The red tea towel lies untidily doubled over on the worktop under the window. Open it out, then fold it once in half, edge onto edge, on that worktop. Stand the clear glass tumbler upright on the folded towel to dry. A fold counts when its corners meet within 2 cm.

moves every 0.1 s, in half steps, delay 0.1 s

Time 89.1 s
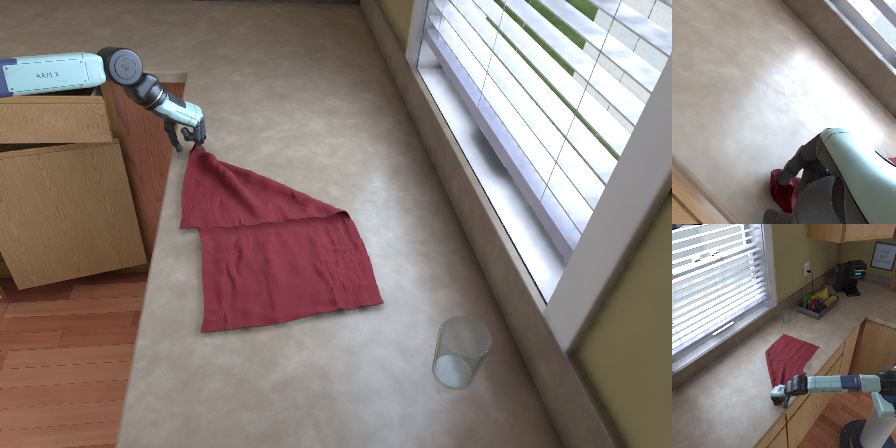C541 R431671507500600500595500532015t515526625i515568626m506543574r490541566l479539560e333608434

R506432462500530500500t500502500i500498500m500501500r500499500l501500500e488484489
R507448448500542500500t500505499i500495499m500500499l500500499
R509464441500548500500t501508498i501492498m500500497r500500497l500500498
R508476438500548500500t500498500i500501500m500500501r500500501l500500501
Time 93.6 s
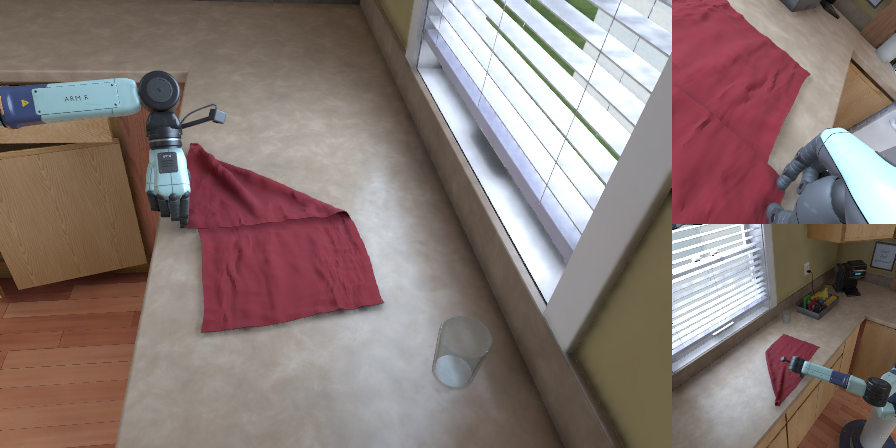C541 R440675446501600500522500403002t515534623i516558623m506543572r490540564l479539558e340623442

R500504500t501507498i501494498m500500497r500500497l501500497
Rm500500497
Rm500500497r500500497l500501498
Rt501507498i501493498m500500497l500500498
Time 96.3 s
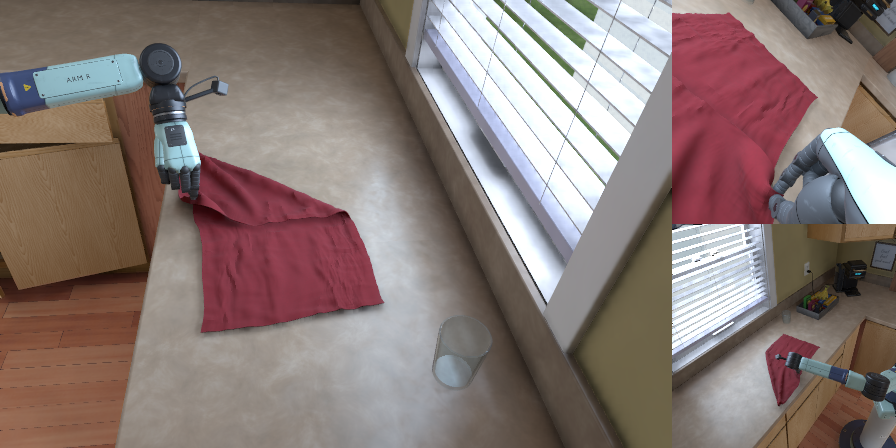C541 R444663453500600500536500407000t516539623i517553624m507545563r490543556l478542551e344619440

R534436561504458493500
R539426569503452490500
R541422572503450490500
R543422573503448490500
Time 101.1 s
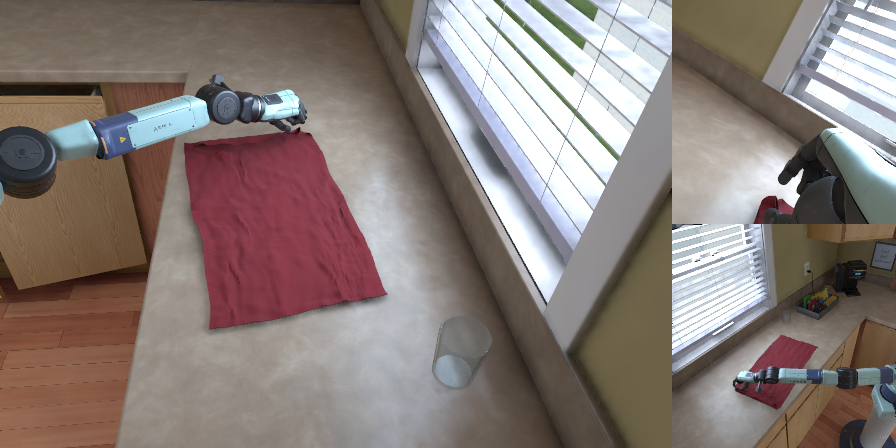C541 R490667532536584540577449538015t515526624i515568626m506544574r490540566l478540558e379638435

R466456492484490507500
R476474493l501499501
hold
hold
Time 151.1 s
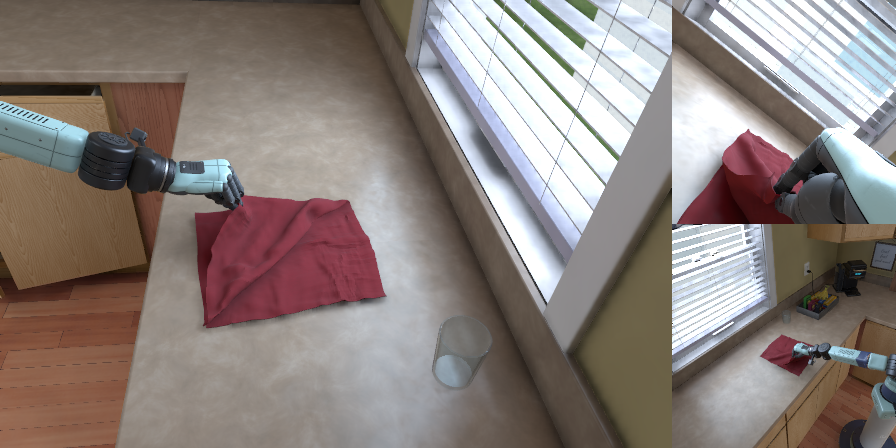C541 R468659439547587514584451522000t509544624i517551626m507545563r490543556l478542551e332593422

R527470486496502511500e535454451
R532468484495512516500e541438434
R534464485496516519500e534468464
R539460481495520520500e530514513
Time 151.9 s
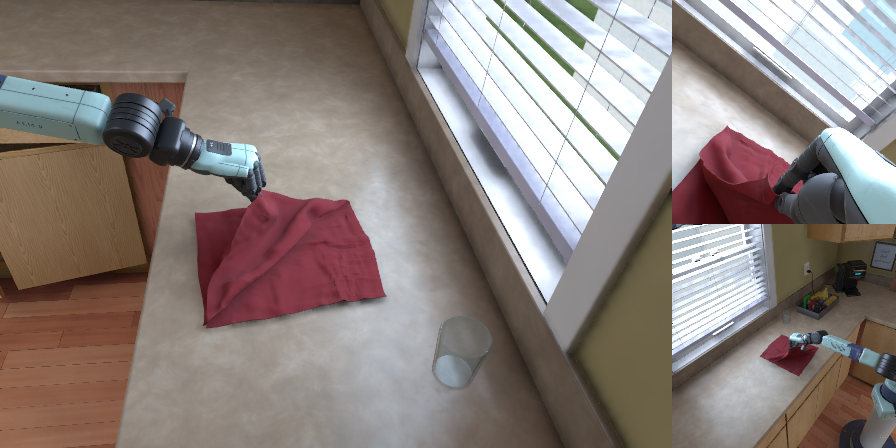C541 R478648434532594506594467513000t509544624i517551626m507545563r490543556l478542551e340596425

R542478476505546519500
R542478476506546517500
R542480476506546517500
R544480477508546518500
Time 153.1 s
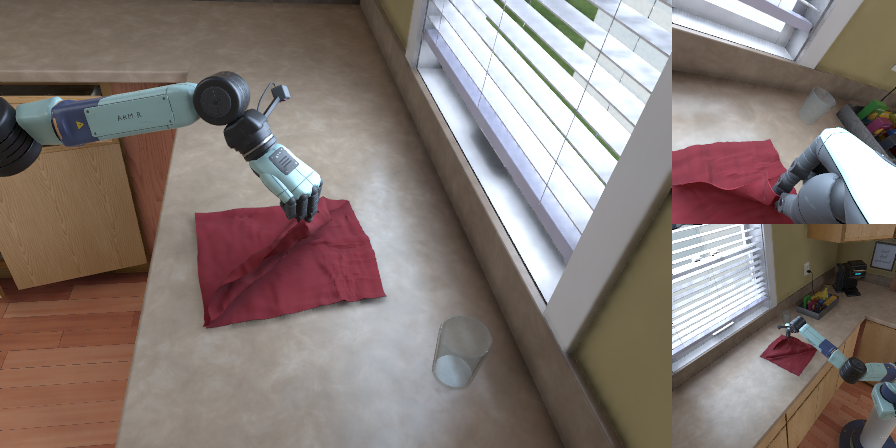C541 R501650419515599506580491441000t509544624i517551626m507545563r490543556l478542551e375624432

R561548459514542499500
R550540466513534498500
R537528475508524498500
R521516484505514499500
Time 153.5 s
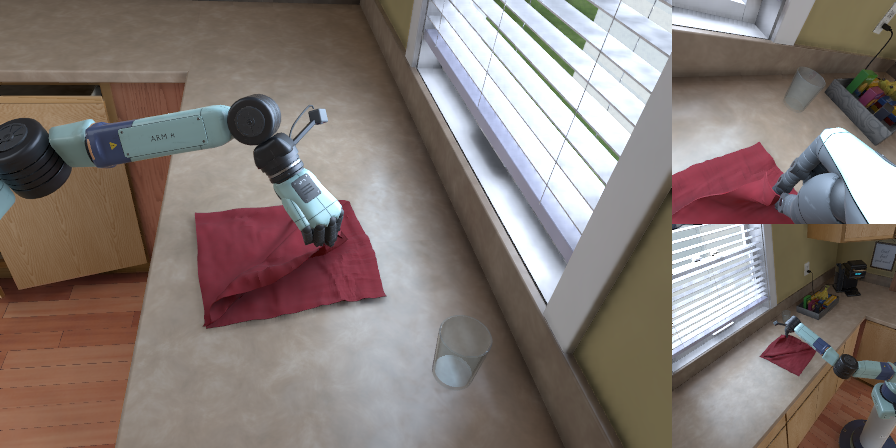C541 R511657413517598509566496425000t509544624i517551626m507545563r490543556l478542551e387631427

R511508493
hold
hold
hold
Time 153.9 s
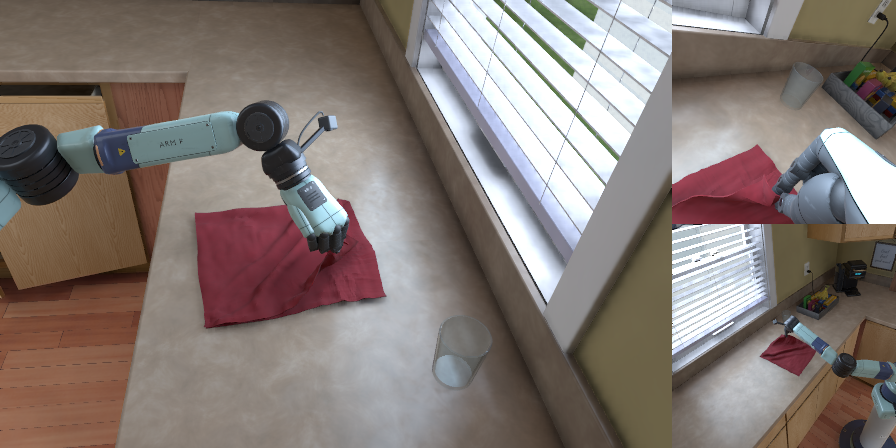C541 R513658412518598510562497422000t509544624i517551626m507545563r490543556l478542551e391632425

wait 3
R508510493505506503500
R520522486512510507500
R534540473521516512500
R544550468527520513500
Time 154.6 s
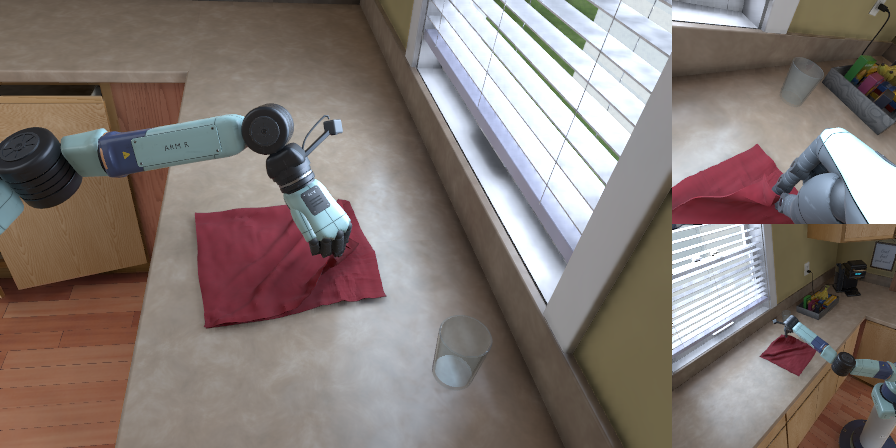C541 R514660411517598513560500420000t509544624i517551626m507545563r490543556l478542551e393633424

R549556464530522515500
R550556466530522515500
R539546472525518512500
R529536478519514511500
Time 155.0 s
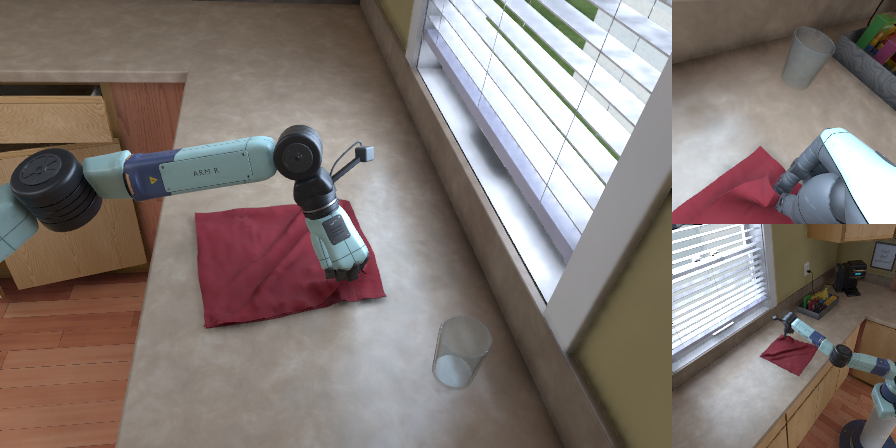C541 R522669406511596526550518415000t509544624i517551626m507545563r490543556l478542551e404634412

R517520487512508507500
hold
hold
hold
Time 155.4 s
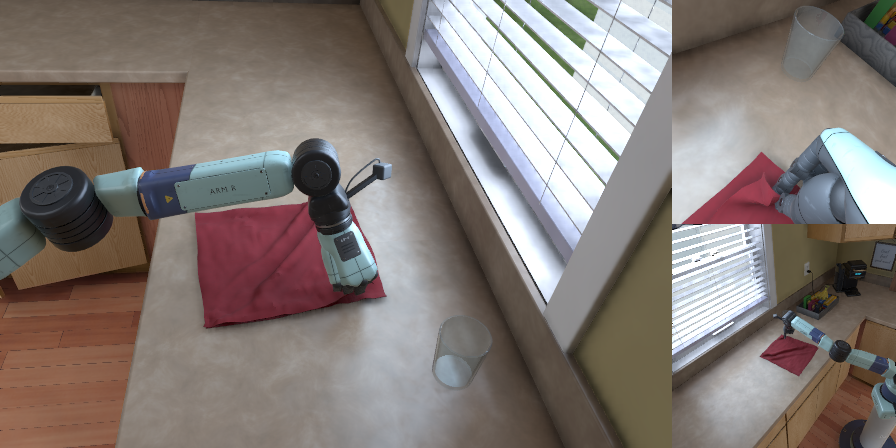C541 R524672404509594532545525414000t509544624i517551626m507545563r490543556l478542551e411636403

hold
R505502499
R511502497
R516504496
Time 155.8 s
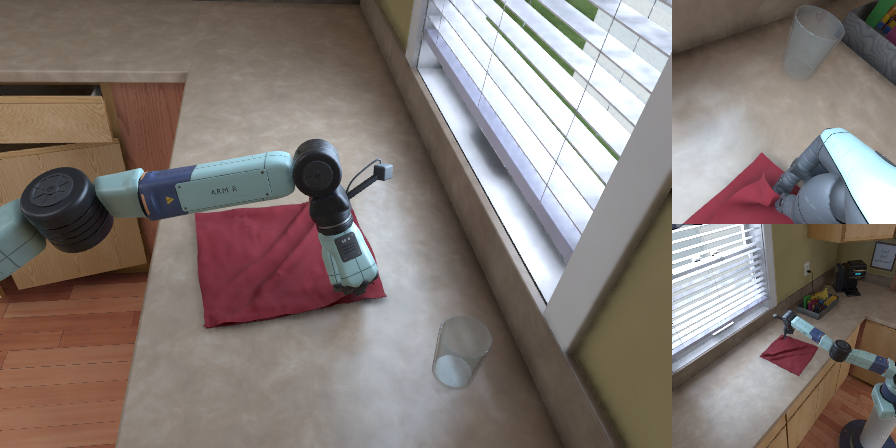C541 R525672404509594532545525414000t509544624i517551626m507545563r490543556l478542551e411636402

R515502495
R511502497
hold
R503500499t507508497i501490496m500500502r500499502l500499501
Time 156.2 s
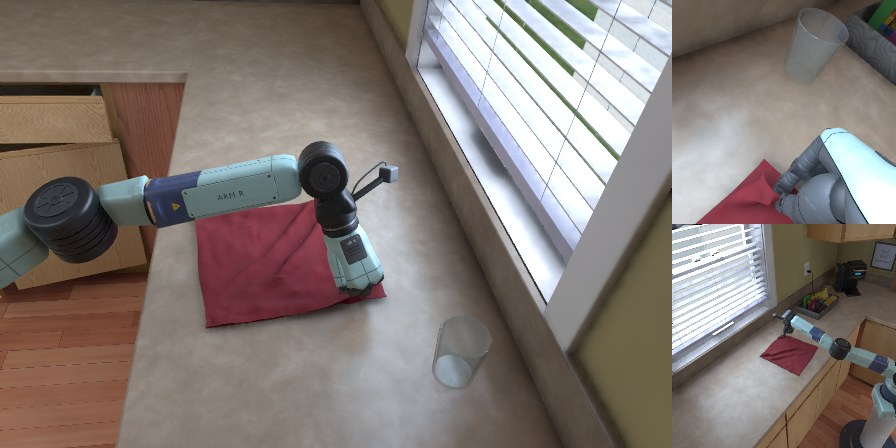C541 R527672403509594532545525414000t509544624i517551626m507545563r490543556l478542551e414637398

Rt506494500i499505499m500499507r500499504l501499502
Rt506485500i498515500m500499507r500497507l501498507
Rt507483501i498517500m500500506r500498508l501498505
Rt504486500i498515500m500500506l500499503
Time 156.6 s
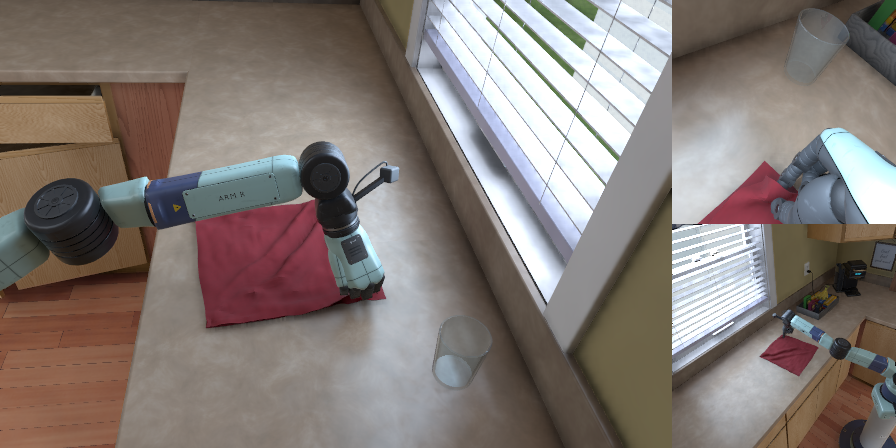C541 R527672404509594532545525414001t514535624i516558625m507544569r490541561l479540555e414637397

Rt501494500i499505500m500499504l500500502
Rt500499500m500500502l500500502
Rm500500501
Rt499501500i500499500
Rl500500501
hold
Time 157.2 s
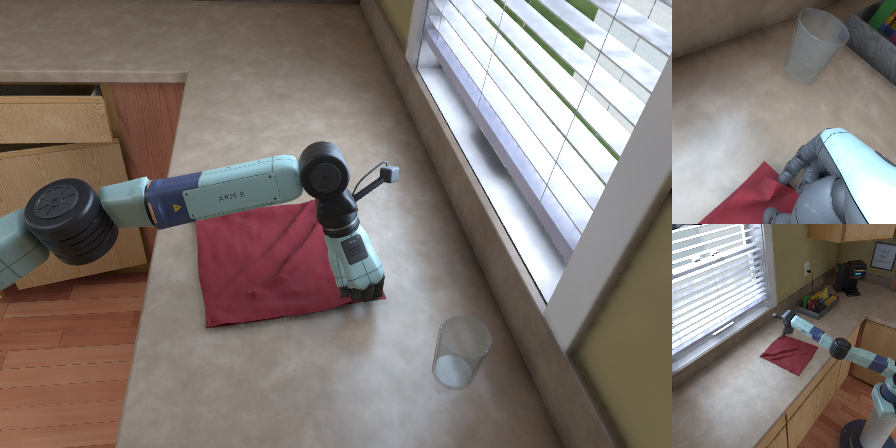C541 R527672403509594532545525414013t515527624i515567625m507543574r490540566l478539559e414637397

R501500498
R504500489
R507498476
R508492466
R509484461498500496500
R502462464495498493500
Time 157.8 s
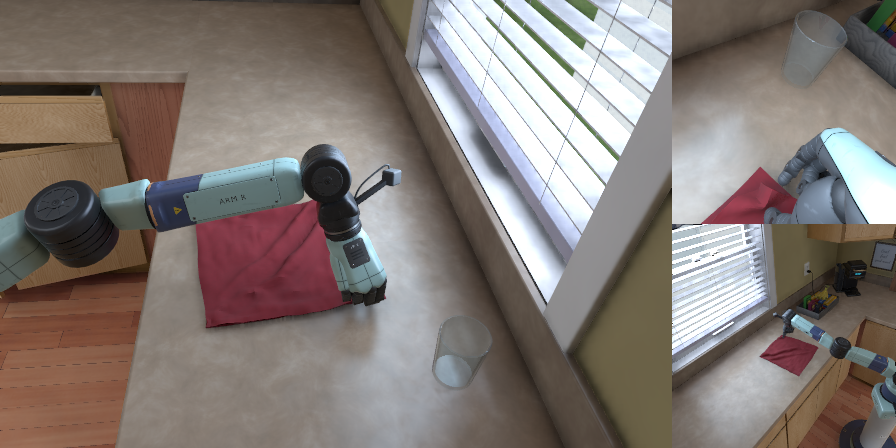C541 R528672401509594532545525414013t515527624i515567625m507543574r490540566l478539559e415637395

R495444472491496488500
R490436481490494485500
R490442485491494488500
R492460491493496492500
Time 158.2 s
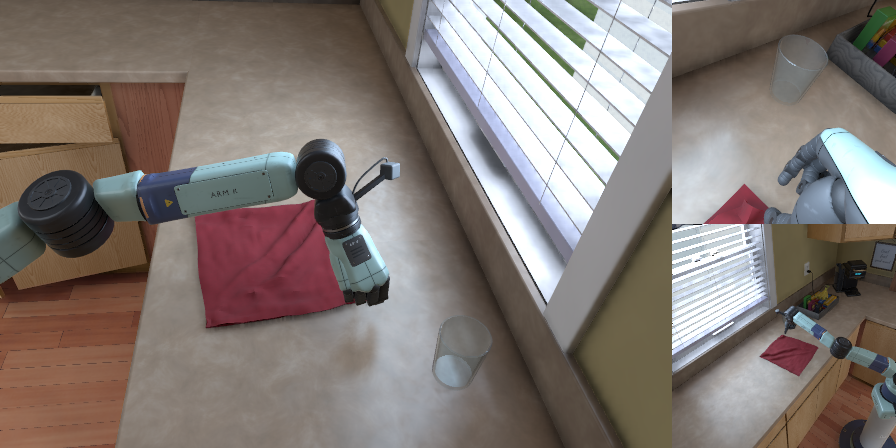C541 R528665396513595529547520414013t515527624i515567625m507543574r490540566l478539559e412634399

hold
hold
hold
hold
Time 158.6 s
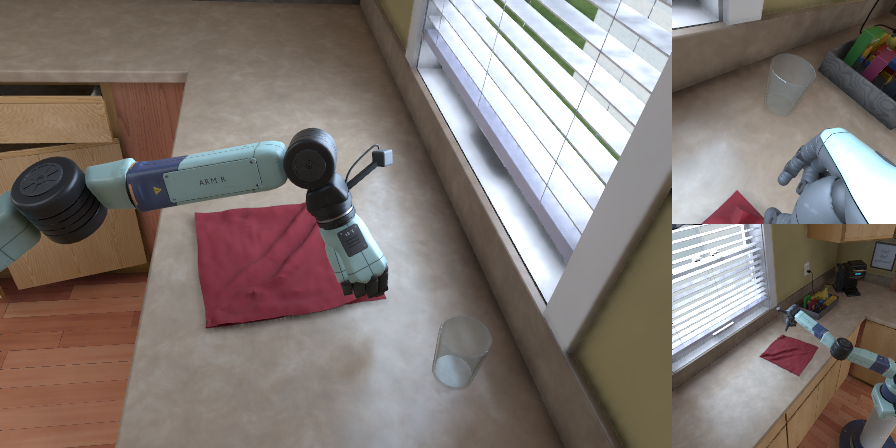C541 R527660394516595527549516415013t515527624i515567625m507543574r490540566l478539559e410631402

R511506518490500497500t500504500i500496500
R523514536482500494500
R532522553474498492500i500496500
R532526556474498492500t500503500i500495500
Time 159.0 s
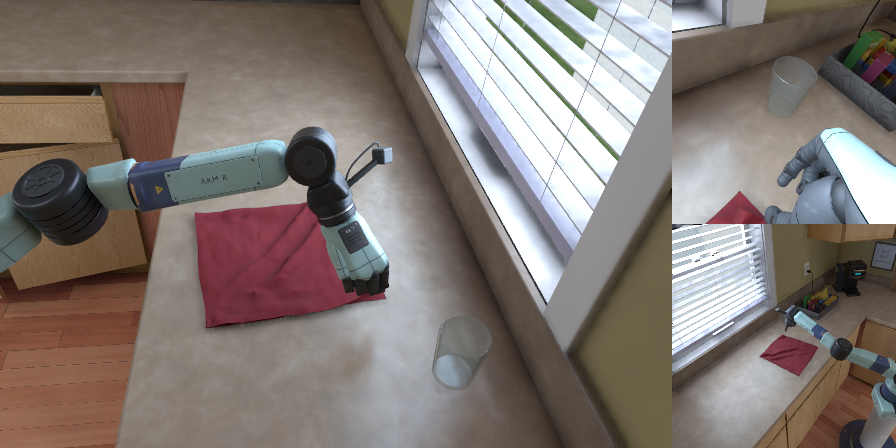C541 R528661396517596523550512414009t515529624i515564625m507543574r490540566l478539559e410633402

R523520541481498493500t500503500
Rt500503500i501495500
Rt500503500i501495500
R502504504t500503500i501495500
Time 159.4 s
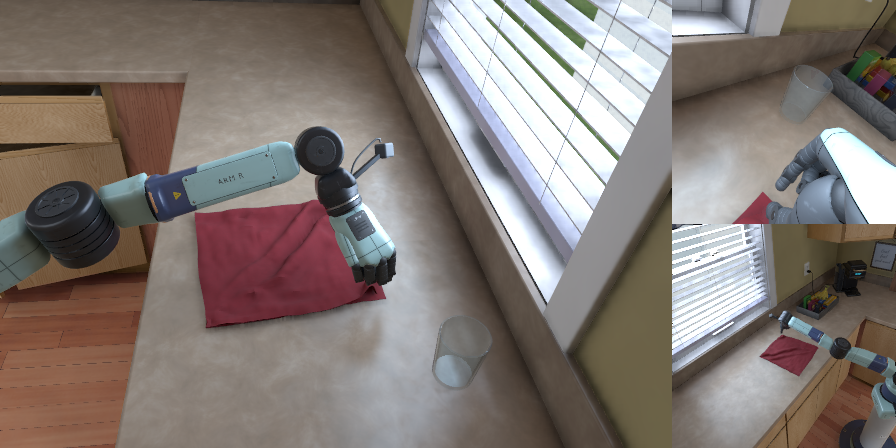C541 R532664403521597512551500414004t515533624i516559625m507543574r490540566l478539559e415638396

R500514504t500503500i500495500
R494526506t500503500i500495500
R490534510t500504501i501495500
R482534511t500504500
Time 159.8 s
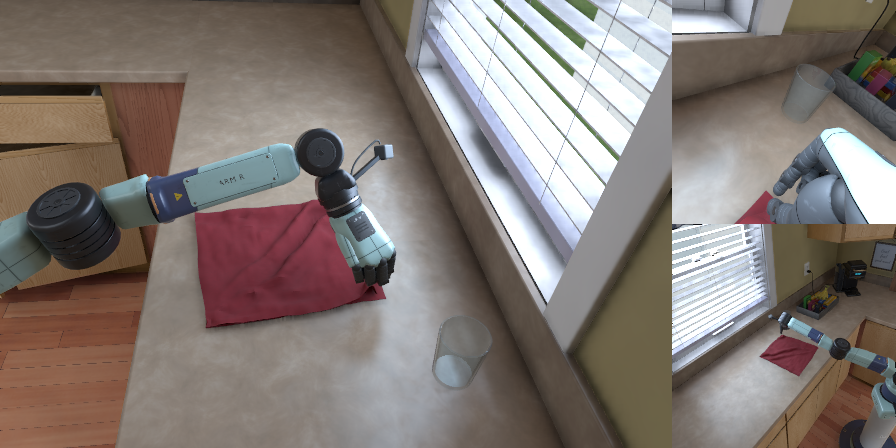C541 R533666404521597512551500414000t515536624i516554626m507543574r490540566l478539559e415639397

R480530511t500502500i501496499
R477528512t500508497i501492497m500500498r500501499l501500499
R477526512i501491497m500500497r500500497l501500497
R480522511t501512496i502488495m500500497
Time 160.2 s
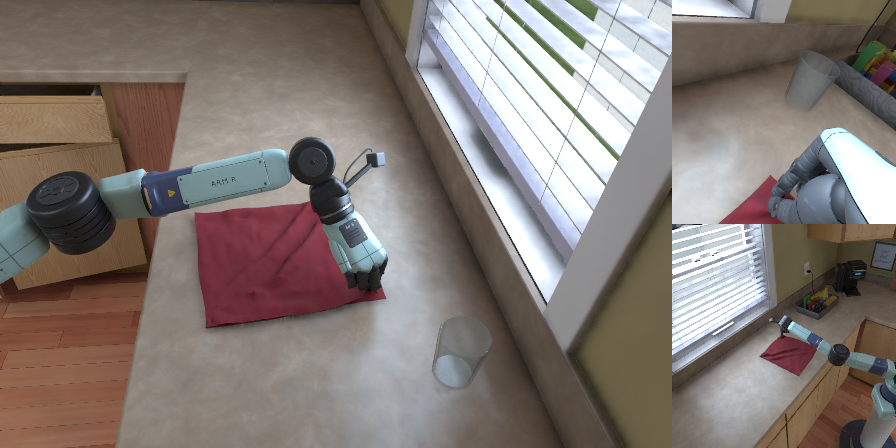C541 R530671405521597512551500414000t515538624i517550625m507544574r490540566l478539559e410641407

R491516504t502515494i503484493m500500497r500500497
R507510495m500500497r500500497l501500498
R520506486m500500497r500500497l501501498
R528502484m500500497r500500497l500501498
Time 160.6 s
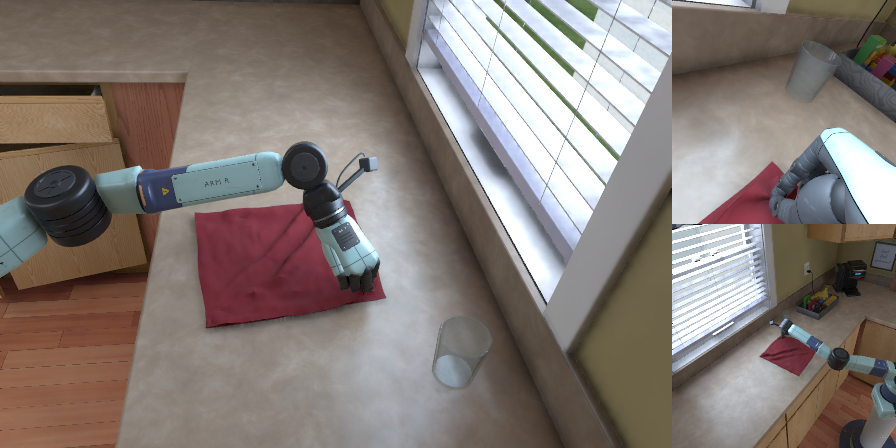C541 R528674406521597512551500414000t515539624i517548625m507544570r490540562l479539556e407642412

R529500482m500500497r500500497l500500498
R530496480m500500497l500500498
R528484479m500500497r500501498l500501498
R524466475m500500497l500501498
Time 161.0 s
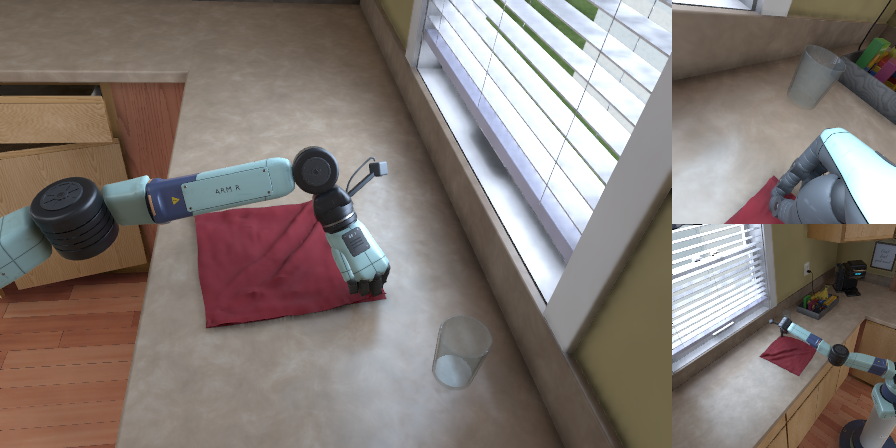C541 R532674404521597512551500414000t514539624i517548625m507544566r490540559l479540553e412643404

R505444468m500501498r500501499
R483430462m500501498r499501499l500501499
R467432465m500501499l500501499
R462446469r499501499
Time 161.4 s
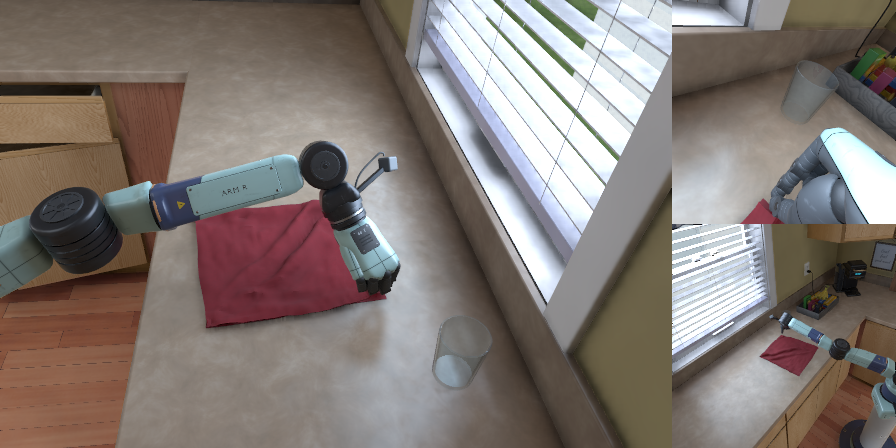C541 R534667399521597512551500414000t514539624i517548625m507544563r490541557l478541552e415639397

R471466478i502486494r500501499
Rr500502499
Rt502512496i501489495m500501499r500501499l500500499
Rt500502499i496499499r500501499
